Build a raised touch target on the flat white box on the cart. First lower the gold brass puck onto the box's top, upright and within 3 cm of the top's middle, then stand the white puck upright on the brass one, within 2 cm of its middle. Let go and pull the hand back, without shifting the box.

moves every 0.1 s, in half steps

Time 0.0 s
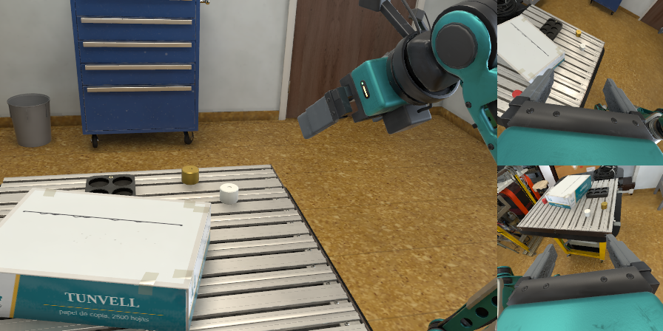C526 R583576517426544449445504583094e672607533 L534553393466563570587493548094e593573327

hold
Le493506505
Le484518514
Le479524519
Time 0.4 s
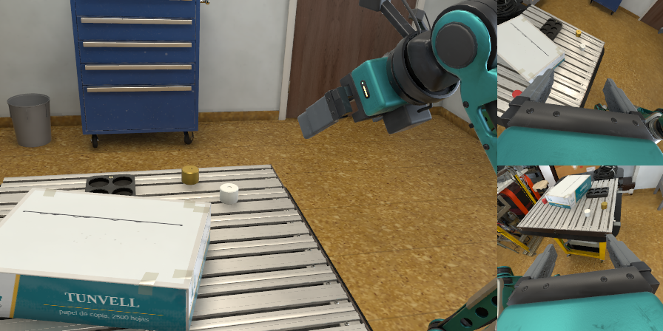C526 R583577517426544449445504584094e672607533 L534553393466563570587493548094e591575328

Le477524521
Le477524523
Le476522525
Le474522527
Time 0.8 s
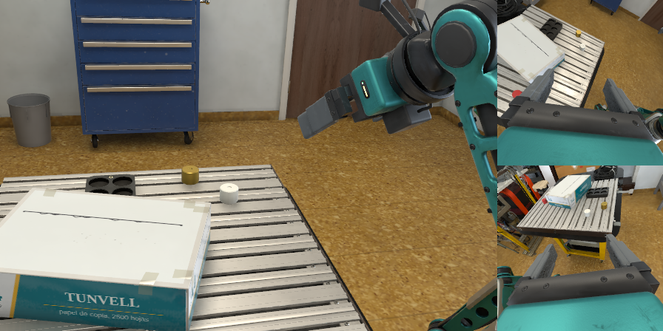C526 R583576517426544449445504584094e672607533 L534553393466563570587493548094e586581333

Le472522528
Le479516523
hold
hold
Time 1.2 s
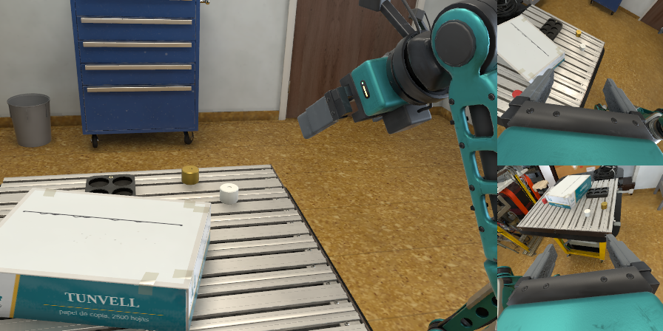C526 R583576517426544449445504584094e672607533 L534553393466563570587493548094e582584338

hold
L492508513e507496493
L484516528e512490486
L475526547e506488489
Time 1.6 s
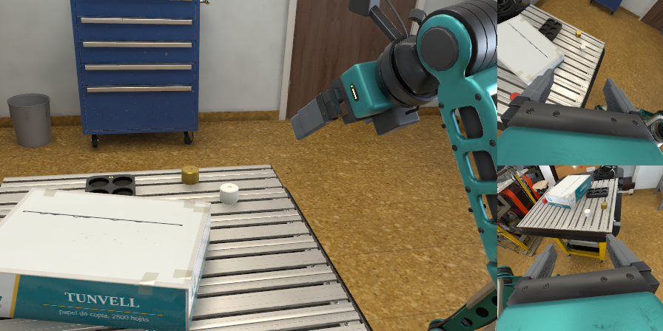C526 R583577517426544449445504584094e672607533 L532555397467563570587493548094e583583336

L467534564500498500500
L460542573500496502500e485492506
L457544579500496502500e479488507
L455544581500496502500
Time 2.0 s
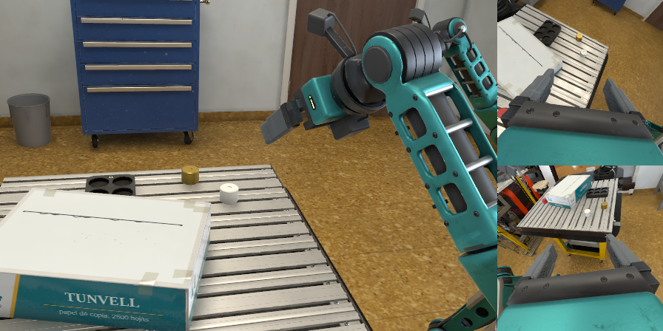C526 R583576517426544449445504584094e672607533 L523565414465564569586494550094e580580336

L455546581498494502500
L455546579498494502500e461458505
L455546577500494502472e453494534
L455546579500492502500e450526558
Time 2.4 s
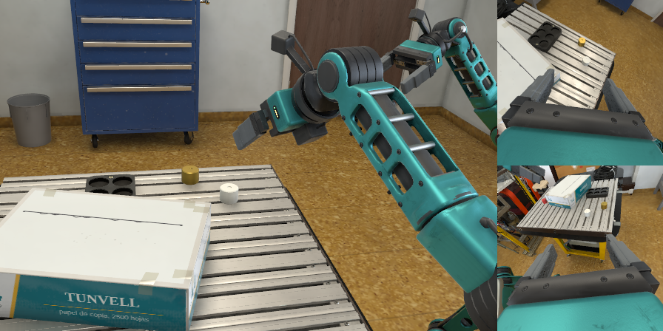C526 R583577517426544449445504584094e672607533 L513576432462565566584496554088e572573339

L454546583500492502500e450538572
L455546581500494502500e457542579
L455546581500494502500e464544584
L455546581498494502500
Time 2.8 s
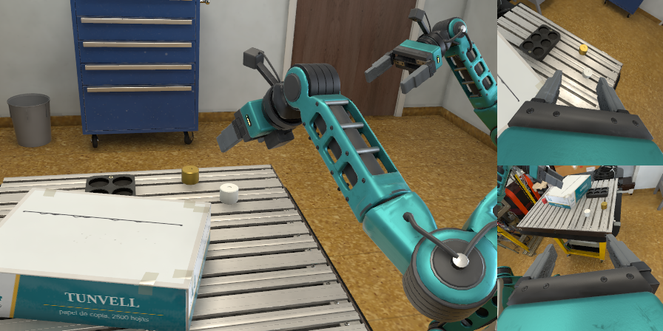C526 R583576517426544449445504584094e672607533 L504587450458566563582497558066e562582356

L455548581498494502500
L455550581500494502500
L455550579500494502500
L455550577498494502500
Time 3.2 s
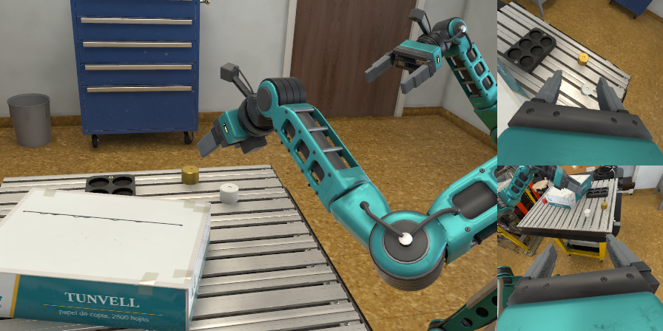C526 R583577517426544449445504584094e672607533 L494598467455566560579499561066e557588375

L457552577498494502500
L457554577
L457554575500496502500
L461552565
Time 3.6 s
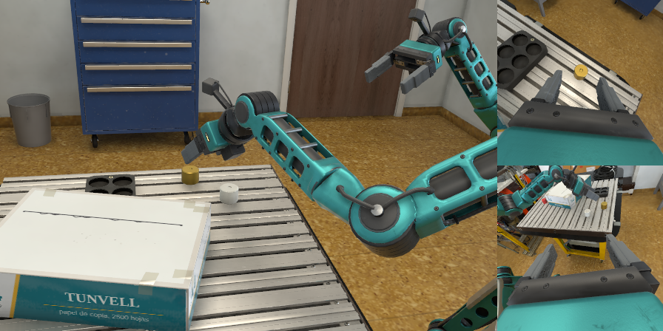C526 R583577517426544449445504584094e672607533 L484610484453566558578500563066e555589393

L468550556
L476538539
L485524522
L493512509
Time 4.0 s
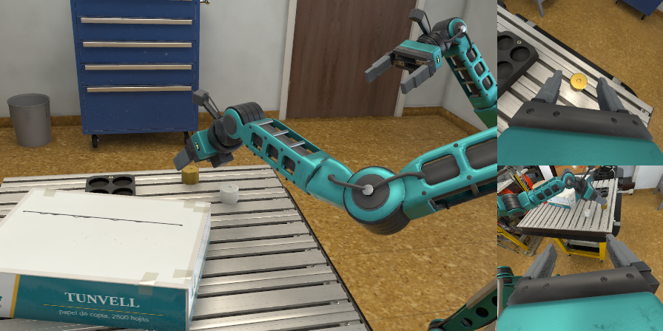C526 R583577517426544449445504584094e672607533 L480618491453566558577500563066e555588405

hold
hold
hold
L495512505
L490524511
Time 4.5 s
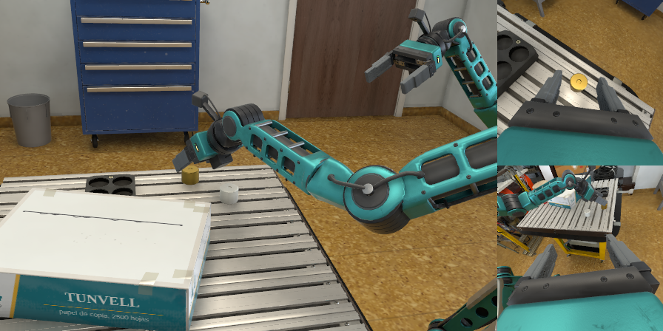C526 R583576517426544449445504584094e672607533 L479619491452566558577500564066e556587406

L490530515
L488532516500500500460
L490526513500500500460
L493516507500500500460
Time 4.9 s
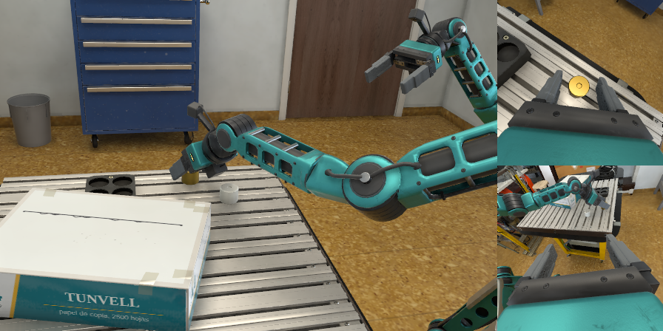C526 R583577517426544449445504584094e672607533 L477626495453566558577500563060e556586412

L496506501500500500460
L500502500500500500460
L502502500500500500460
L502502500500500500490
